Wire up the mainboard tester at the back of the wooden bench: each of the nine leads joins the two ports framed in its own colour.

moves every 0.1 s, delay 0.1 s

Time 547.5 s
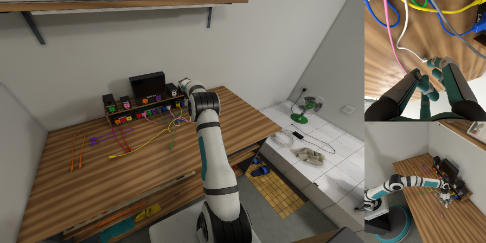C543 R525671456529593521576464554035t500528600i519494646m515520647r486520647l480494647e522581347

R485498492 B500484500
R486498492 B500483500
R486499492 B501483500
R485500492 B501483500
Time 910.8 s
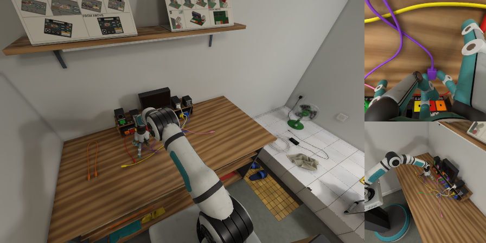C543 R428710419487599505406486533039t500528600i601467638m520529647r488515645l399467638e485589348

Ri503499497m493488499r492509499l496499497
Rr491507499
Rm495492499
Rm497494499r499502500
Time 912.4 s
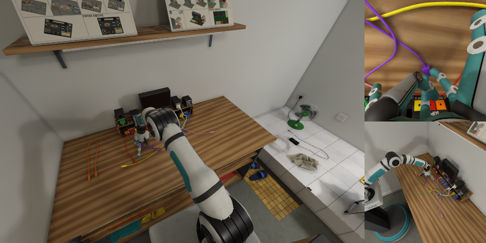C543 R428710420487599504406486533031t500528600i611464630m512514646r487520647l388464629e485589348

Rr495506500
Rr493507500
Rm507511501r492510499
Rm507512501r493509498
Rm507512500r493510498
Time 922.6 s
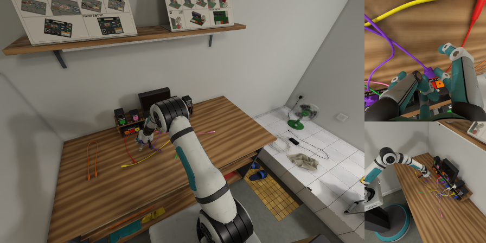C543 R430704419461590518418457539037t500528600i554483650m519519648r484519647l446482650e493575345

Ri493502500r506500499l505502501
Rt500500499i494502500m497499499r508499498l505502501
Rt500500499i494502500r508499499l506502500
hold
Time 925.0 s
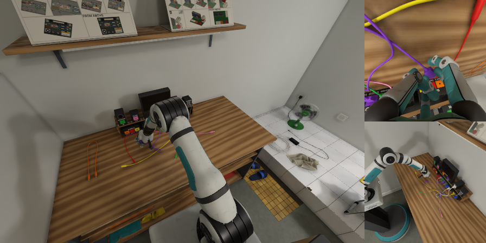C543 R430704419461590518418457539037t500528601i522493649m520518647r487519647l475492650e492575345

hold
Rt500499498i496501500r500499500l504501500
Rt500500499m496499499r500498501
Rt500500501
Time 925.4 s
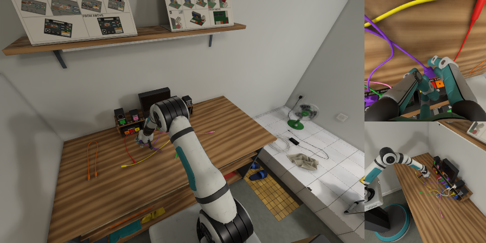C543 R430704419461590518418457539036t500528601i521493649m520518647r486518646l476492650e493575345

Rt500500501i497501500r503498500l505502499
Rt500500499i497501499r505499498l506502498
Ri497501500r507500498l506502498
hold
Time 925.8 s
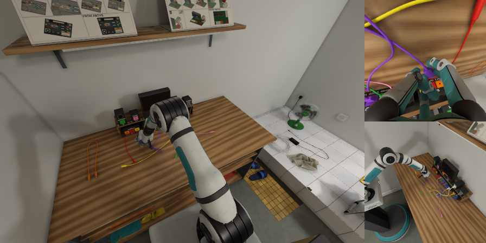C543 R430704419461590518418457539035t500528601i517494649m519518647r485517648l482494650e492575345

hold
hold
hold
Ri496502499r500501499l505502498
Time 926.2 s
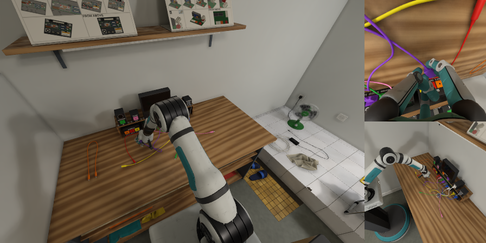C543 R430704419461590518418457539035t500528600i515495649m520518647r487518647l486495648e492575345

hold
Ri496502499r500502499
Ri496502499r502501499
Ri496502499r504500499
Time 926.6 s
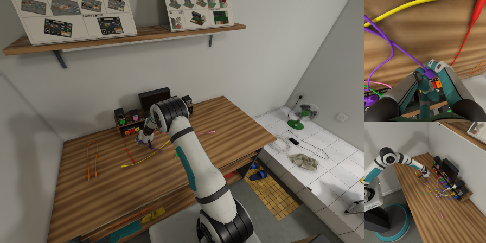C543 R430704419461590518418457539037t500528600i512496648m519518647r485519647l490497647e493575345

Ri495502498r507498499
Rt500499499i494503497r507499499
hold
hold
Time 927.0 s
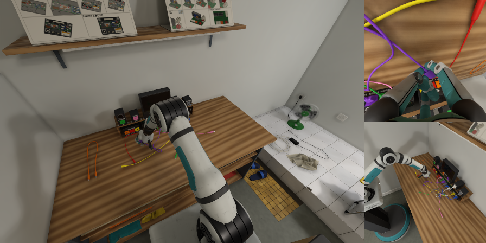C543 R430704419461590518418457539037t500528600i510496648m519518647r486520647l490497647e492575345

R506489501499502500500t500500499i497501498r501496499
R511479503498504500500i496502498r502493498l502499500
R517470509497505501500t500500501i496502497r503492497
R522468514496507501500i495503497l503499500
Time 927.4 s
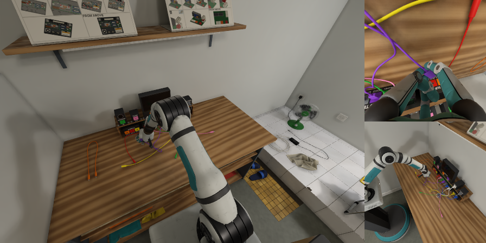C543 R431701420462591518419458541037t500528598i510496648m519518647r485520648l490497647e494573344

R525468518496508500500t500500502i494504496r506495497l503500499
R525470520496509500500i493505496m497499499r508498497l503500498
R525471521497509500500
R526472522497509499500
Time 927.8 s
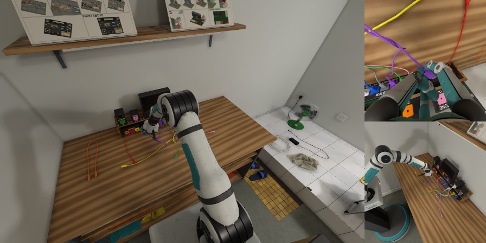C543 R440688426463591517424460551035t500528600i510496648m518518647r484516647l491496647e501567344

R526473523498509499500
R527474524498510499500
R526475524498510499500
R526475525498510498500
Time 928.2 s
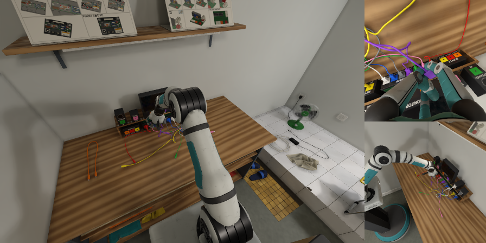C543 R452675437467592519433463565035t500528600i510497648m519518647r485517647l491497647e506565344

R526476526499510498500
R525477526499510498500
R525478527499511497500
R524480529500511497500
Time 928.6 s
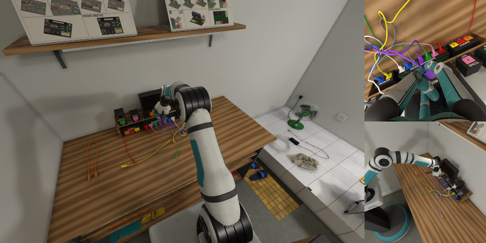C543 R462666447471594521442466574035t500528600i510497648m519518647r485517647l491497647e510566347

R523482530500512497500
R521484530500512497500
R515490524501509497500
R508496516501506498500
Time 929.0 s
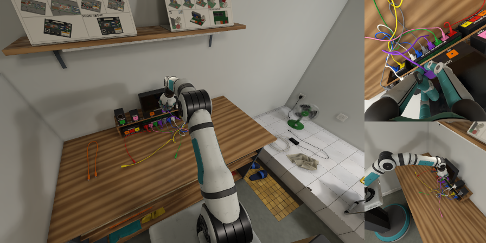C543 R473658462481595524455469584035t500528600i510497648m519518647r485517647l491497647e512572352

R503499508
hold
hold
hold
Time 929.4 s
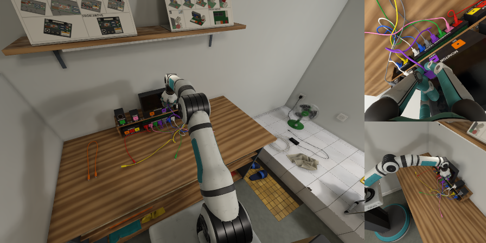C543 R475657467484595526459470586035t500528600i510497648m519518647r485517647l491497647e512576354

hold
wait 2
R500499498
hold
hold
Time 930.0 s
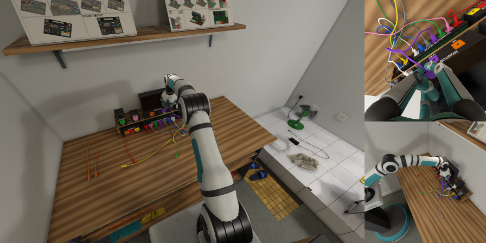C543 R474657467484595526459469586035t500528600i510497648m519518647r485517647l491497647e512576354

hold
hold
hold
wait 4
R500511500
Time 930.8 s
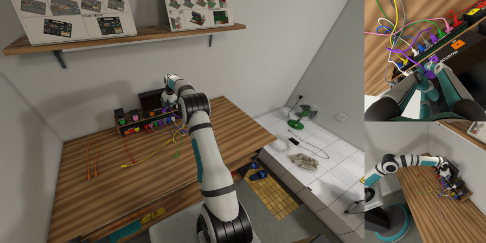C543 R474657467484595526459469586035t500528600i510497648m519518647r485517647l491497647e512576354

R499524501499501500500
R496532501
R493531501500501500500
R493527501
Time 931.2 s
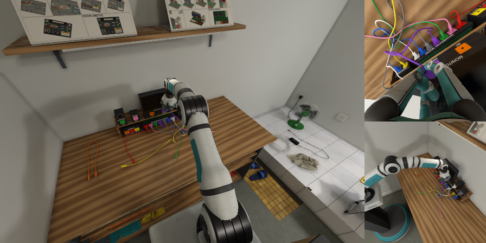C543 R473666467484595525460470587035t500528600i510497648m519518647r485517647l491497647e511580356

R494522502500501500500
R495517504
R496511505
R497505505
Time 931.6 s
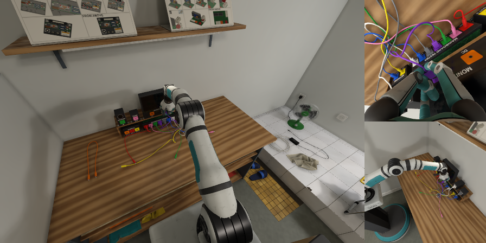C543 R471676468485596525461471587035t500528600i510497648m519518647r485517647l491497647e509587359

R498502504
R499500503
R500499501
hold
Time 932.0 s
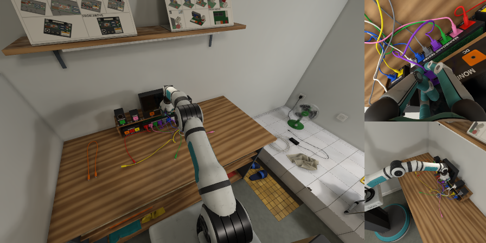C543 R469679471485596525461471587035t500528600i510497648m519518647r485517647l491497647e508592360

hold
hold
hold
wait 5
R500499500
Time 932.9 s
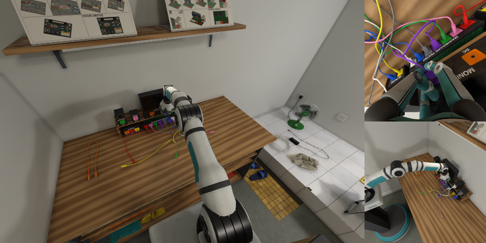C543 R469678471485596525461471587035t500528600i510497648m519518647r485517647l491497647e508592361

R499499500
R499499500
R499499501
R500499501
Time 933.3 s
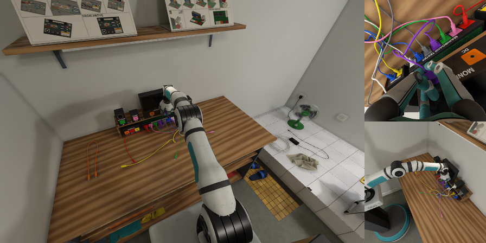C543 R469678471485596525461471587035t500528600i510497648m519518647r485517647l491497647e508593361

R500499501t500500498i498501499r502501500l500501500
Ri496502497r503502500
R500498501t500500499i495503497r504502500
R500498501i494505496r506502499
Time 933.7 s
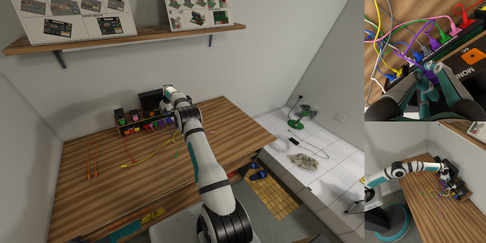C543 R468678472485596525461471587035t500528599i509496648m519517646r485518647l490497647e507594361

Rt500500501i494506495m497499499l503502498
R499498501i494508496r507500498l504502498
Rt500500501r508499497l505502497
hold
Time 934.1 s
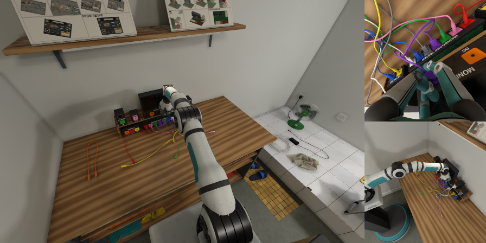C543 R468678472485596525461471587035t500528599i508496647m518516646r485518647l489497647e507595362

hold
hold
hold
hold
hold
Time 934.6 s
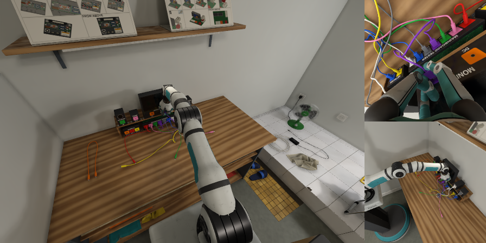C543 R468678472485596525461471587034t500528600i508496647m519516646r485518646l489497647e507595362

hold
R500498499
R501498498
hold
R502498499
hold
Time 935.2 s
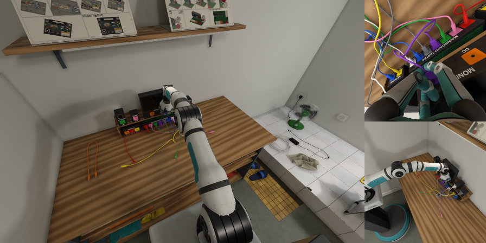C543 R469678472485596525461471587035t500528600i509497647m519517646r485519647l490498647e507594361

hold
R501499500
hold
hold
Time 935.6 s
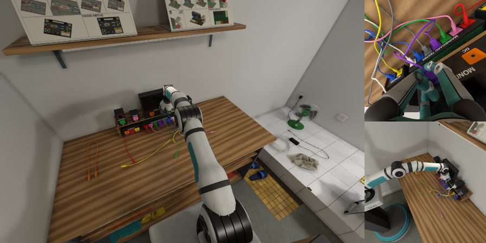C543 R469678472485596525461471587036t500528600i509497647m519517646r486519647l490498647e508594361

hold
hold
hold
hold
hold
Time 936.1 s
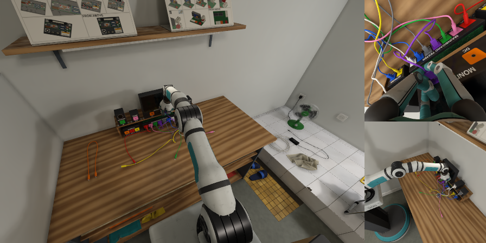C543 R469678472485596525461471587035t500528600i509497647m519517646r486519647l490498647e508594361

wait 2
R500498500
R499498501
R498498501501499500500
R498497501
R498496501r501499500l501498500
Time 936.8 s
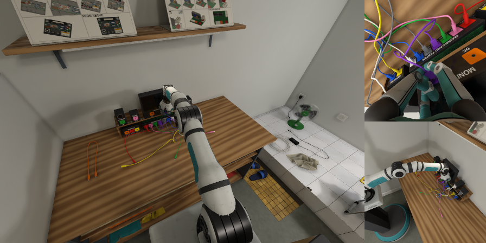C543 R469678472485596525461471587035t500528600i509497647m519517646r486519647l490498647e507595361

R497496501t500500498r503498500l502498500
Rl503498500
Rm498500500r507500500l505499499
R499497501i497506497r508500499l506500497
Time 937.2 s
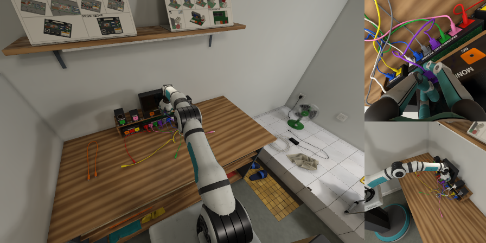C543 R468678472485596525460471587034t500528599i508495647m518516646r484517647l489496648e507595361

Rt500500501r508499498l507502496
R499497500
hold
hold
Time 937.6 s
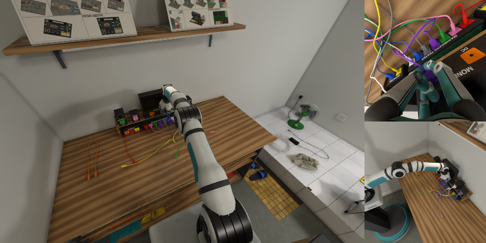C543 R468678472485596525460471587033t500528598i509495648m519516646r485516647l490495647e507595361

hold
hold
hold
hold
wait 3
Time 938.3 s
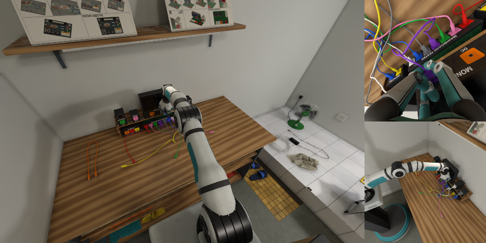C543 R468678472485596525460471587033t500528599i510495648m519516646r485516647l491495647e507595361

R500498500
R500498499
R501498498
R502498497
R502499497
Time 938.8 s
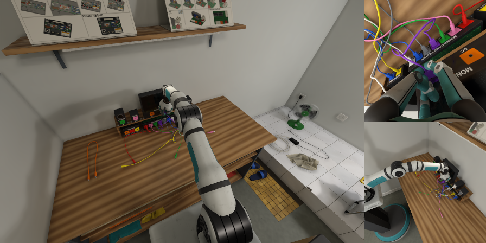C543 R468678472485595525460470587034t500528599i510496648m519516646r486517647l491496647e507593361

R502500498
R502500499
hold
R502499499
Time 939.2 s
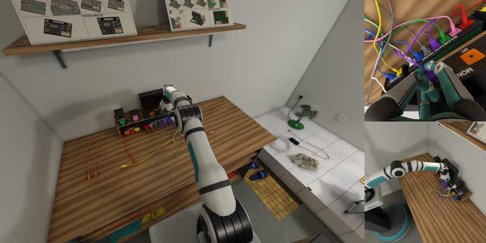C543 R469678471484595526460470587035t500528599i510497648m520517647r486518648l491497647e508592361

hold
hold
hold
hold
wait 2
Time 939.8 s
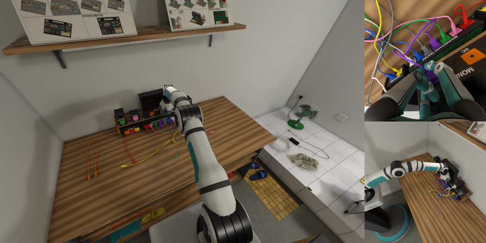C543 R469678471484595526460470587035t500528599i510497648m520517647r486518648l491497647e508592361

hold
hold
R501499500499501500500
R502499500
hold
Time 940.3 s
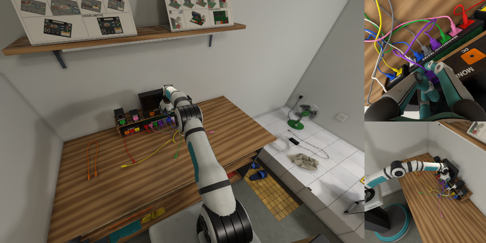C543 R469678472485596525461471587035t500528599i510497648m520517647r486518648l491497647e508593361

hold
R501499500
hold
R500498500
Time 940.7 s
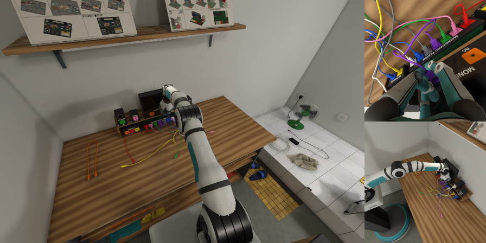C543 R469678472485596525461471587035t500528599i510497648m520517647r486518648l491497646e508594361

R500498500
hold
hold
hold
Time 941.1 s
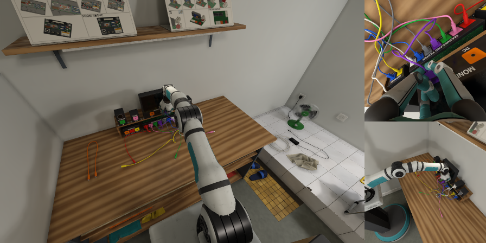C543 R469678472485596525461471587035t500528599i510497648m520517647r486518648l491497646e508594361

hold
hold
hold
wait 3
R500498500
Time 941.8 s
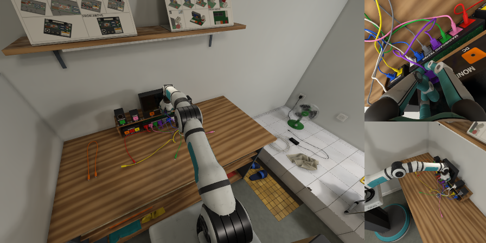C543 R469678472485596525461471587035t500528599i510497648m520517647r486518648l491497646e508594361

R500497500501500500500
R500497500
R500497501
hold
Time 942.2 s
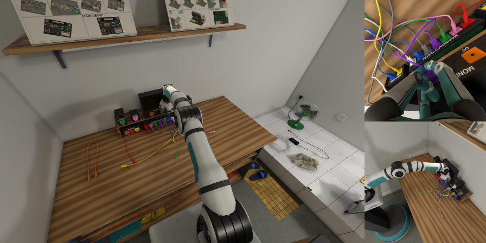C543 R469678472485596525461471587035t500528599i510497648m520517647r486518648l491497646e507594361

R500498502
R499498502
hold
R499497501t500500501r501502499l498501500
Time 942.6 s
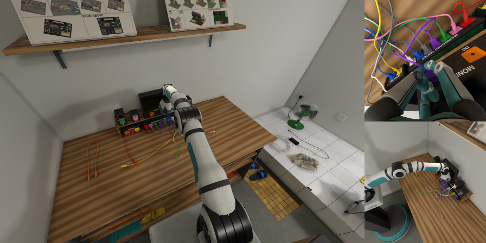C543 R469678473485596525461471587034t500528599i510495648m520516647r486517647l492496647e507595362

Rr500504499l497502500
Rr501505500l497503500
Rt500500499i497506498r503505500l498504500
Rr504504499l501503499
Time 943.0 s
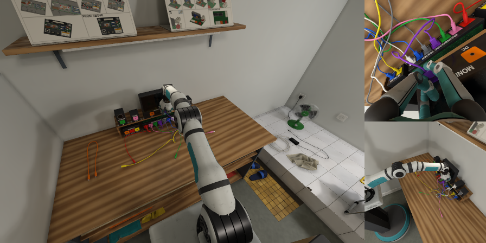C543 R468678473485596525461471587035t500528600i508495647m518516646r484519647l488497647e507595362

Rt500500498i499506499m498499500l503503499
hold
hold
hold
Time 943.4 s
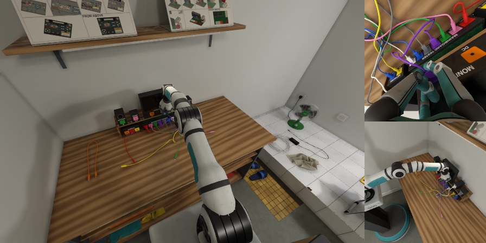C543 R467676468485596526462471588035t500528598i509496647m519516647r485519646l489498647e505593357

hold
hold
R499498501502500501500t500500502l503498499
R499498501504500502500m497499499l504497498
R499497500505499503500t500500502l505497498
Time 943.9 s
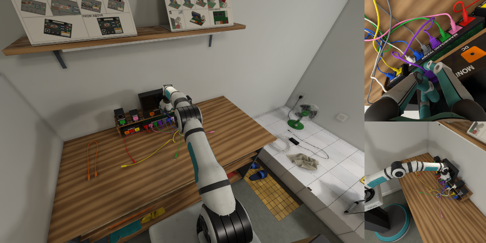C543 R468678473484595527462469587035t500528599i509495647m519515647r485520646l489497647e507594361

R500498500505499503500r503502499l506499497
R500498500505500502500r503500499l507501497
R500498499505500502500l507503497
R499498499505500503500
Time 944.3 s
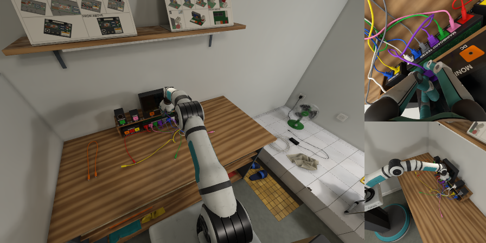C543 R468678473481592533462462584036t500528600i509495648m519515647r485521646l490495647e508588359

R500498499505500503500
R500499500505500503500
R499499500505500502500r503500499l499503499
R500498500l498505499
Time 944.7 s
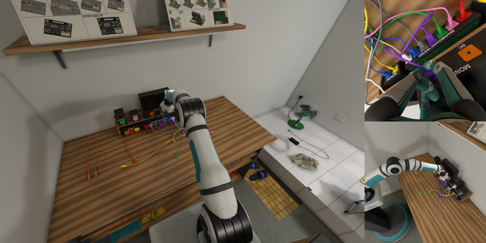C543 R468678472478589539464455582036t500528600i510495648m518515647r485521646l491495647e509583358

R500498500502500501500m497499499r502501499l498507498
Rr503501499l499508498
Rl500508498
Ri500506499l502507498
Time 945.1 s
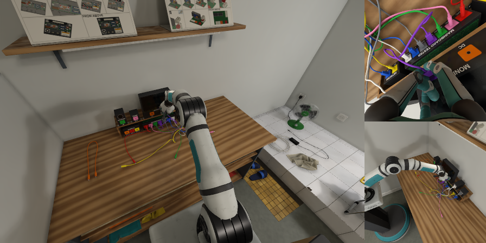C543 R468678472477588541464453581037t500528600i508496647m517516646r485523646l489497646e509582357

R499498501
hold
hold
hold
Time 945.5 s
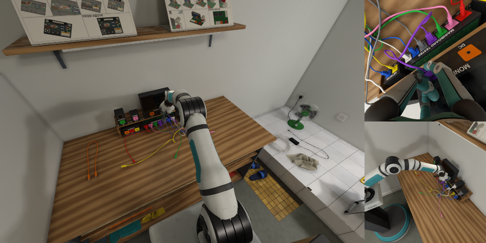C543 R468678472477588541464453581037t500528600i508496647m517516646r485524646l489498646e509582357

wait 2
R499498502
R498498502
R497498503
hold
